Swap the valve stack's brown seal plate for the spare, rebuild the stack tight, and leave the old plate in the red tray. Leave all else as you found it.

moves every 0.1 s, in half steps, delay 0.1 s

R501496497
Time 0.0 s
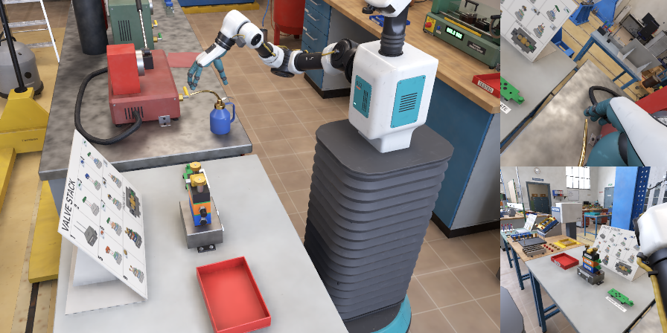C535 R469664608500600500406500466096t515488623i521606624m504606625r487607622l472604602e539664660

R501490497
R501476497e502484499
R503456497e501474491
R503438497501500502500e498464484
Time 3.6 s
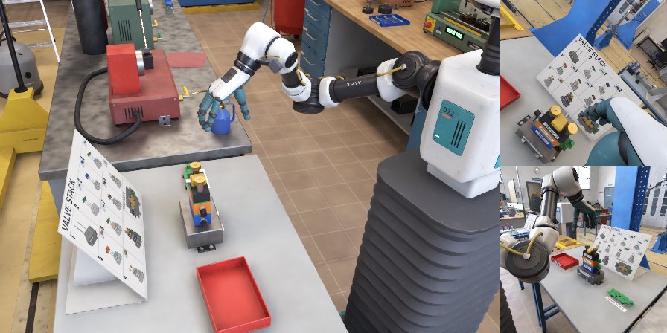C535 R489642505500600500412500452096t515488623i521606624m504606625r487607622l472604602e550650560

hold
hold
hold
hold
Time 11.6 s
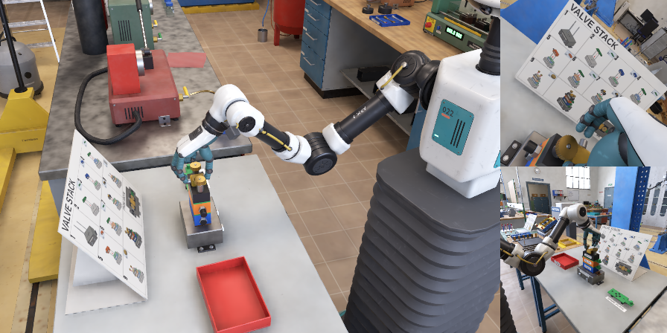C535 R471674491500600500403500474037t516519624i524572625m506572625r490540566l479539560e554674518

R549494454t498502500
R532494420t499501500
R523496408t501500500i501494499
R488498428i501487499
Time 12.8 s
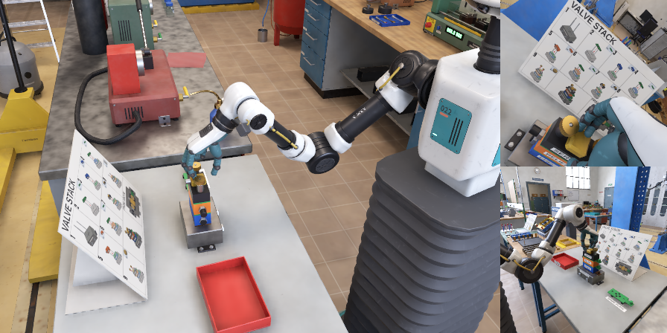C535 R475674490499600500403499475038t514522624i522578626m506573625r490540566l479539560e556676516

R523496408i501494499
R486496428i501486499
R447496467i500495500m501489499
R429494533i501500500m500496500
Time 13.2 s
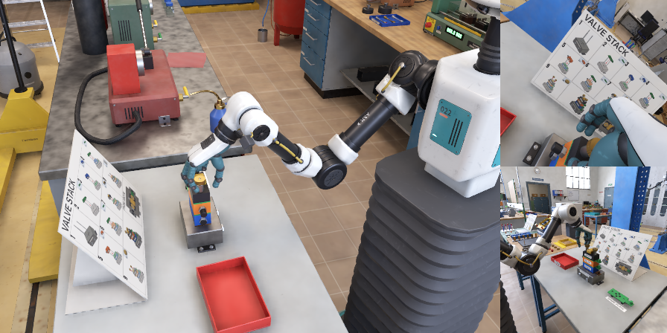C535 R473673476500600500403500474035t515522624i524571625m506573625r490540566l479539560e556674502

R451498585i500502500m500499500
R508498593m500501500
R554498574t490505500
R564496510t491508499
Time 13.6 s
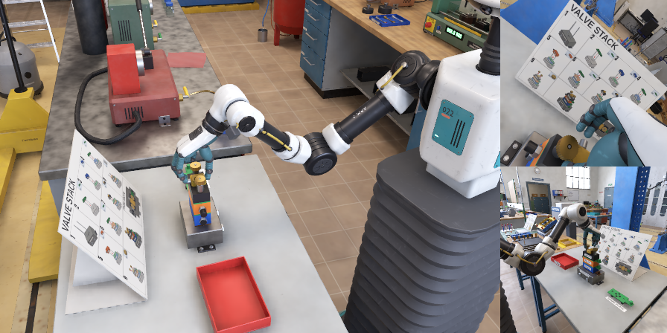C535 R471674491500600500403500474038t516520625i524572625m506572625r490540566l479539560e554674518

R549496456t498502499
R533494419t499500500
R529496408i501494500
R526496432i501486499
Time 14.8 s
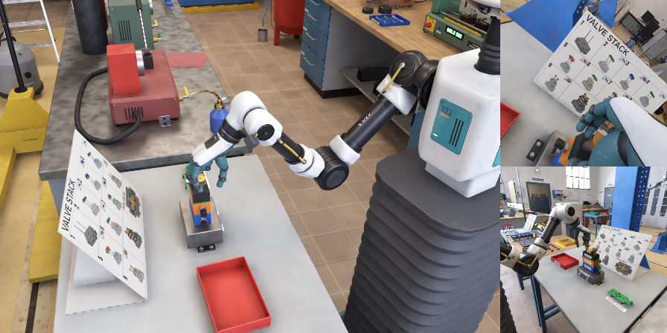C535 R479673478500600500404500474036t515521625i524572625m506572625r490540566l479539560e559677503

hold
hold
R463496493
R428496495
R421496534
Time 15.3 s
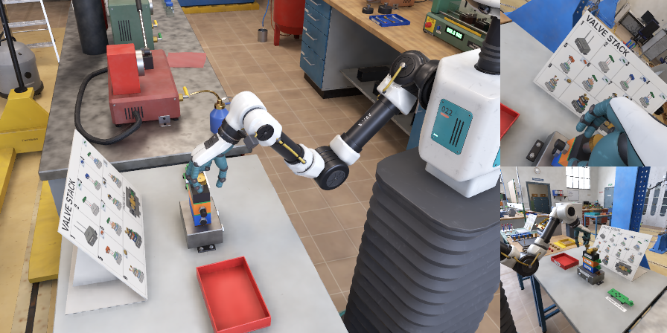C535 R475673477500600500404500474036t515521625i524572625m506572625r490540566l479539560e555673502

R453498580
R513496591
R558496574t490505499
R564496516t488511498
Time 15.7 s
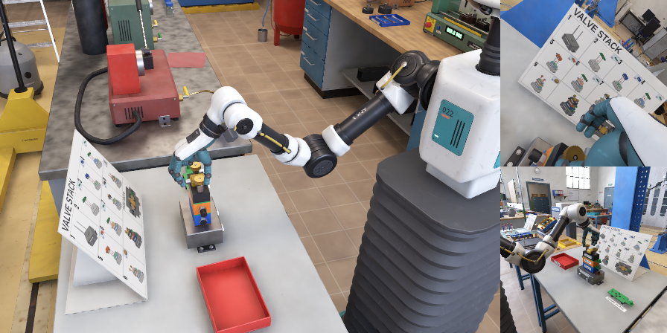C535 R470673488500600500403500474041t519517625i524572625m506572625r490540566l479539560e554674518

R546496459t497503499
R532496420t498500500i500499500
R523498408i501493499
R488498430t501499501i501488499
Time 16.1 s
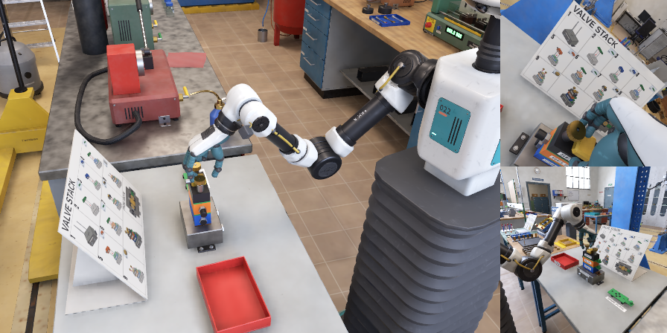C535 R476673484499600500403499475042t514522624i524578626m505580627r490540566l479539560e558676506

R446496469t501500500i500496499m501491498
R430494535i501500500
R449498586i500501500m500499500
R509498593
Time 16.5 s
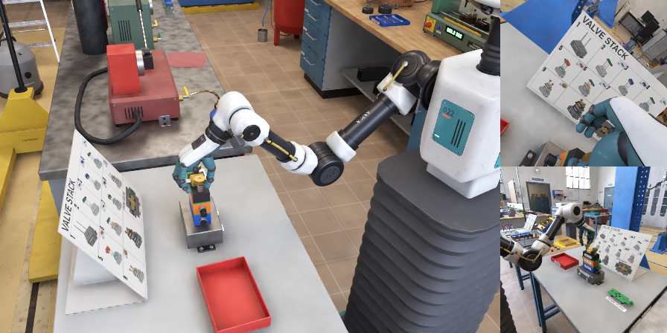C535 R468673480501600500404501474036t521520624i524571625m506572625r490540566l479539560e552671508

R556498573t490503500m500501500
R565498514t488510499i500501500
R550496457t497503500
R532494421
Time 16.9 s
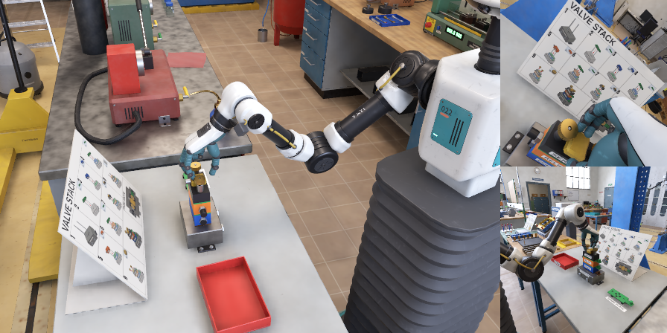C535 R475673491500600500403500475037t515521624i523575625m506572625r490540566l479539560e556676516

R523496408t501500500i501494499
R486498428i501487499m501497500
R445496467i500496500m501490499
R430496535i500499501m500497500
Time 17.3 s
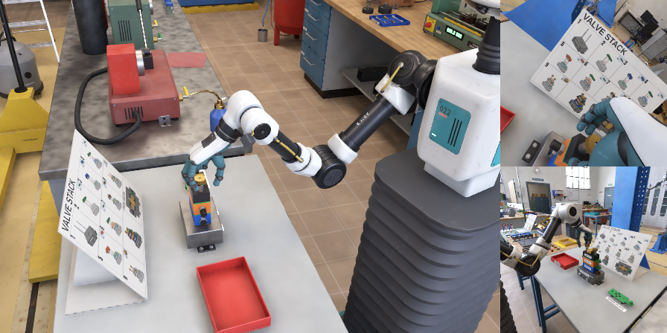C535 R475673476500600500403500474036t515522624i524571625m506574625r490540566l479539560e555673502

R451498585i500501500
R508498595i500501500m500501500
R556496573t490503500
R565496514t488510499
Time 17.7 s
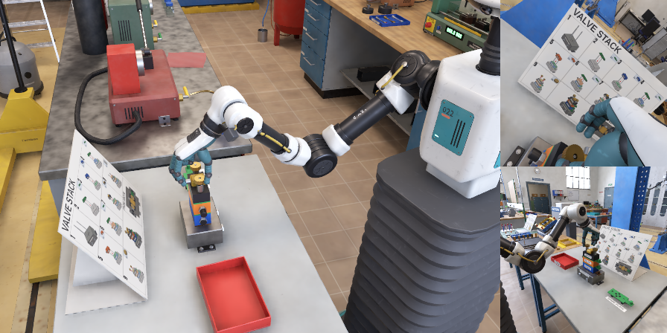C535 R469673489500600500403500474040t519517625i524572625m506572625r490540566l479539560e554673518

R549496456t497503500
R532496420t498501500
R523496408t501500500
R486498430i501488499
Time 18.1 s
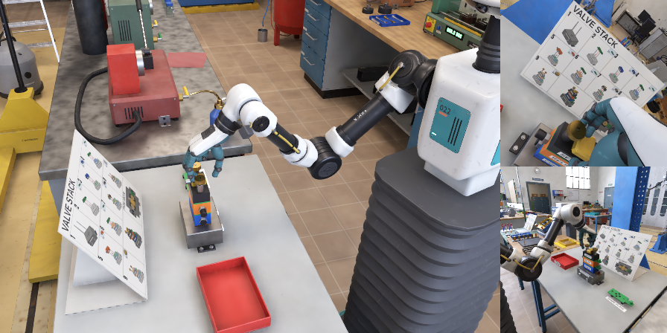C535 R476673484499600500403499475042t514522624i524578626m505580627r490540566l479539560e558676506

R446496469i500496499m500491498
R428496536i500499500
R449498586i500501500m500499500
R508498593
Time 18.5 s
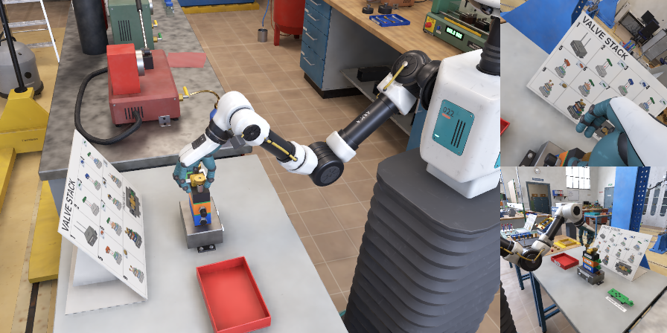C535 R468673480501600500404501474036t521520624i524571625m506571625r490540566l479539560e552671508

R557496570t491504500
R566496509t492509499m500501500
R549494456t498502500
R532494420
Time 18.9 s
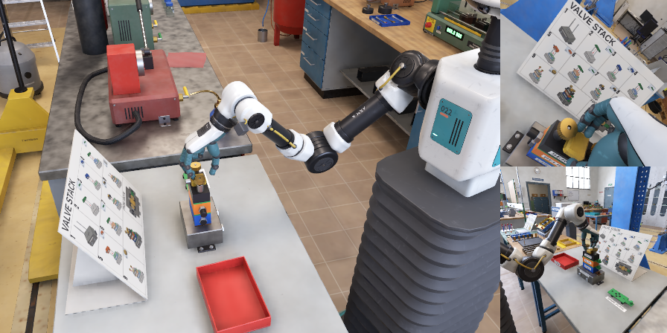C535 R475673491499600500403499474037t516521624i523575625m506572625r490540566l479539560e556676516

R524498410
R487498432i500489499m501495499
R443496473i500497500m500491499
R428496536i499500500m500497500
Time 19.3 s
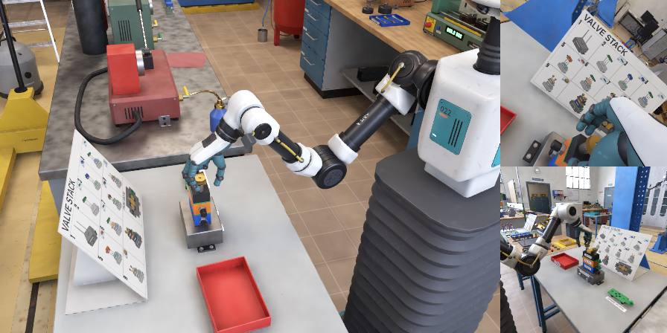C535 R475673476500600500403500474036t515521624i524571625m506573625r490540566l479539560e555673502

R447498580i500501500m500499500
R497500570m500501500
R530500534t490506499
R536502488t491512498
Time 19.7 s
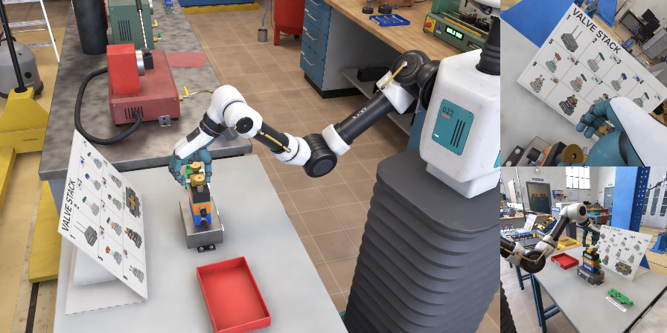C535 R468673487500600500403500474041t517516625i524572625m506572625r490540566l479539560e553672513

R527500469t498503499
R513498473t499500500
hold
hold
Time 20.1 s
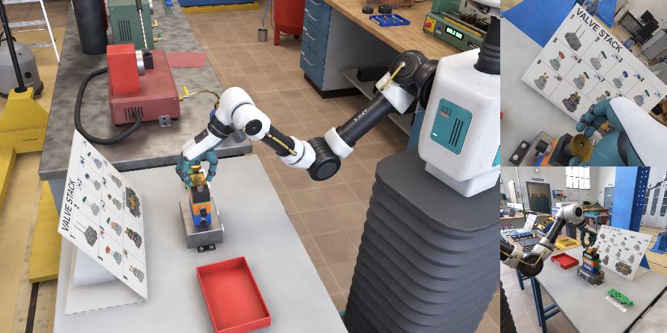C535 R472674483500600500404500474035t514522624i524572625m506572625r490540566l479539560e555674509

hold
hold
hold
hold
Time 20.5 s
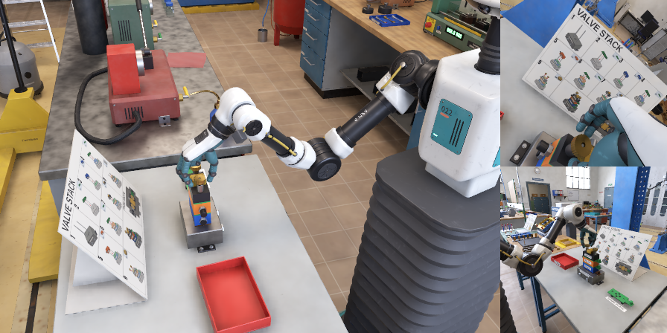C535 R472674484500600500404500474036t514521624i524572625m506572625r490540566l479539560e555674510

R504496499
hold
hold
hold
Rt500504500i500496500m500495500
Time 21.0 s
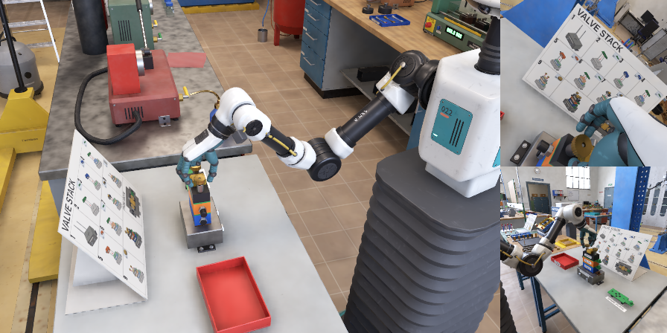C535 R472674484500600500404500474036t515521624i524572625m506572625r490540566l479539560e555674510

hold
Rm500495500
Rt500503500i500496500m500495500
Rt500503500i500496500
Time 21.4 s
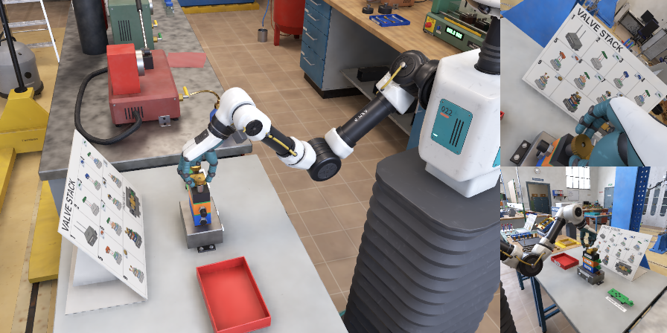C535 R472674484500600500404500474027t515525624i524568625m506567625r490540566l479539560e555674510

Rt500503500
Ri499501500m500499499r500500499l500500499
Rt501507498i499499499m500497498r500500497l500500498
Rt501511497i499497499m500494498l501500497
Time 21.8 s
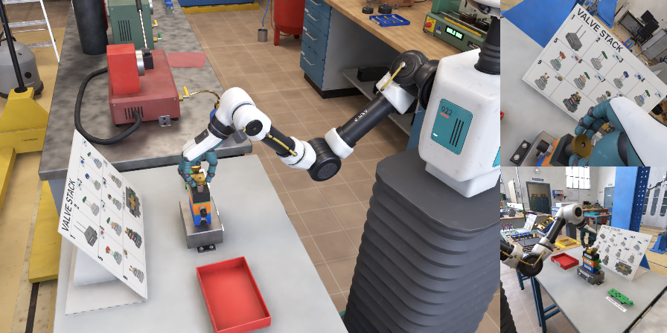C535 R472674484500600500404500474025t515526624i523566625m506566625r490540565l478539559e555674510

Rm500494498r500500497
Rt501511497i500496499m500493498r500500497l501501497
Rt500508498i500497499m500495498r500500497
R502494499r500500497l500500498
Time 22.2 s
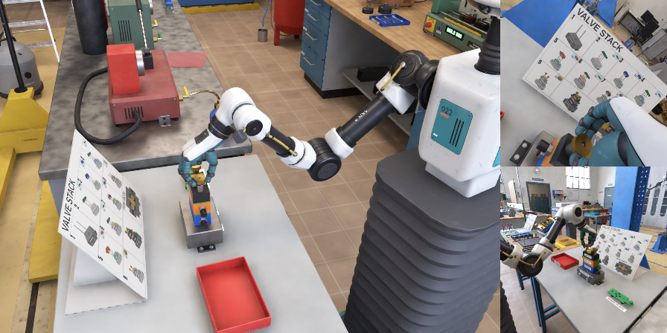C535 R472674484500600500404500474023t515527624i524565625m506565625r490540562l479540556e555674510

R504482499r500500497l500500498
R504468499i499498500l500500498
R504458499r500501497l500501498
R502458499
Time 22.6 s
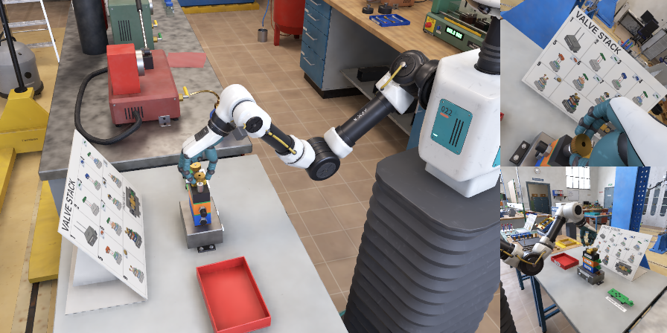C535 R472670483500600500404500474023t515527624i523565625m506565625r490540559l479540553e553673509

R503470501t500509498i500497499l500501498
Rt500510498i500496499m500494498r500501499
R504494499t500512498i500495499m500493498
Rt501512497i499495499r499501499l500501499
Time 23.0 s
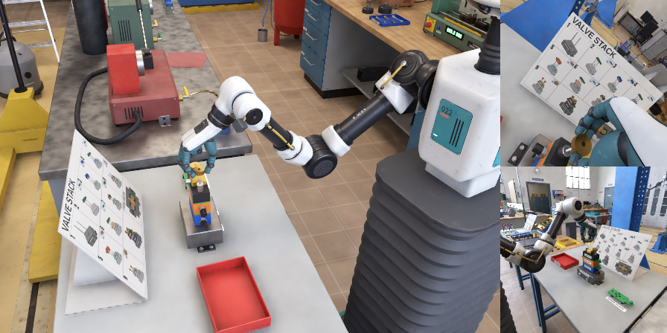C535 R472667484500600500404500474023t515527624i524565625m507566625r490541557l478541551e551671508

Rt501513497i499494499m499492498r499501499
R509496496500496500500m499491497
R519496493500492500500r500501499
R534498487500482500500
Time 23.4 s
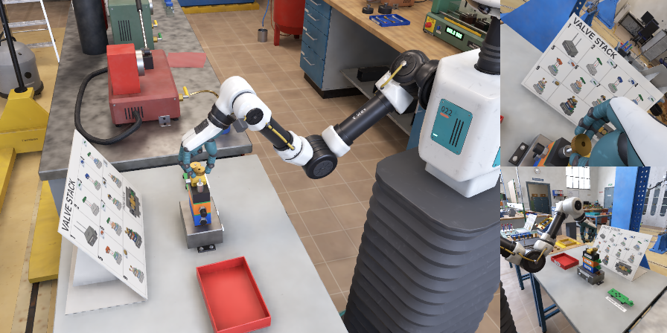C535 R473666483500600500404500472022t515527624i524565625m506565626r490542556l478542551e552671508

R550500481500474500500
R564500476500466500500
R570500471500462500500
R572502470500460500500
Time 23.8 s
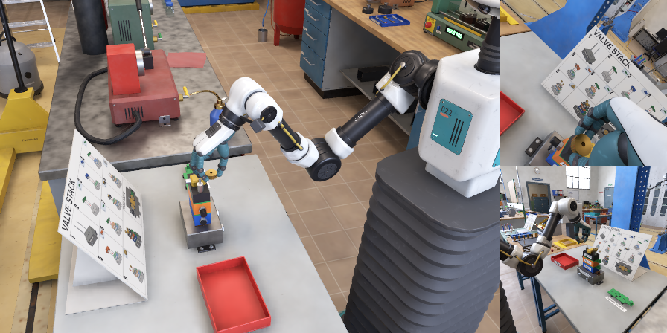C535 R483667479500600500411500453022t515527624i524564625m506565626r490543556l478542551e556675510

R570506471500460500500
R565514475500460500500
R559524475500460500500
R552546480499468498500t499513496
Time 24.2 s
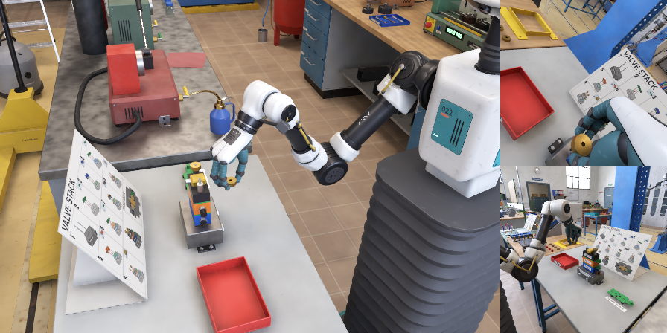C535 R495670474499600500426500432022t515527624i524564625m506565626r490543556l478542551e562680512

R542574482499482498500
R529602487499492498500
R516614492
R507618497
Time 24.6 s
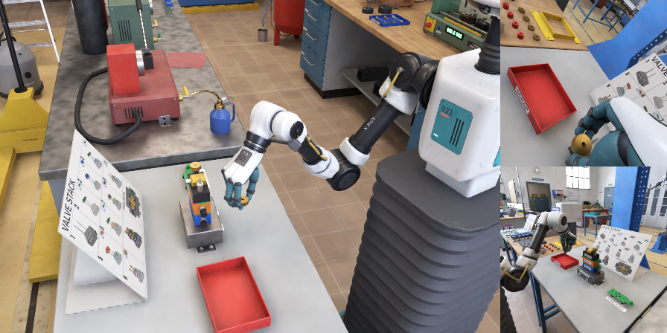C535 R501687472500600500433500426022t514527624i524564625m506565626r490543556l478542551e574687514

R504616499
R503614501
R502606499
R502590499
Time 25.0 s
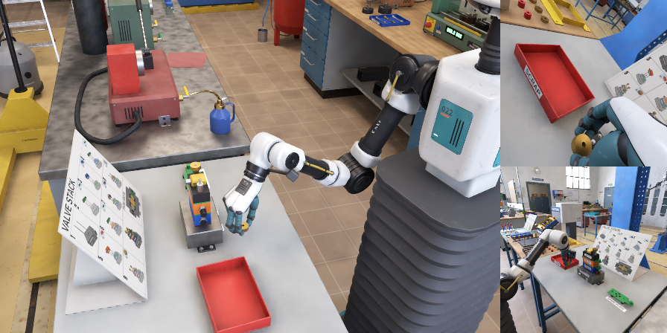C535 R501709472501600500433501426022t514527624i524564625m506565626r490543556l478542551e584691517

R501566497
R502544499
R502532499
R503524501
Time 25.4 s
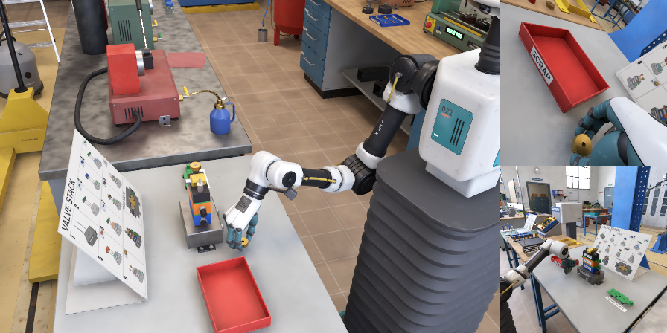C535 R501720472500600500433500426022t514527624i524564625m506565626r490543556l478542551e588692517

hold
hold
R502498499t501514497
hold
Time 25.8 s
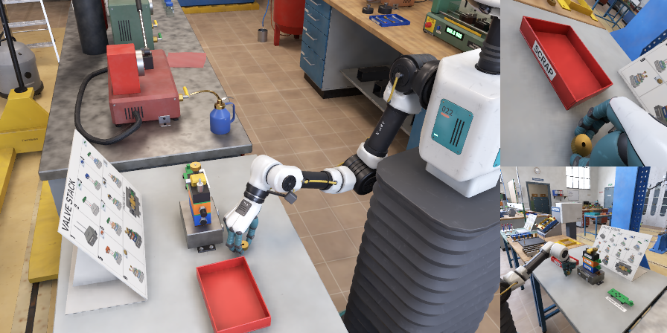C535 R501722472500600500433500426022t514527624i524564625m506565625r490543556l478542551e588692518

Rt501510498i499496499m500494498
Rt500503499i500499499m500498499
Rt500499500i500501500m500501500
Rt500497500i500503500m500503500
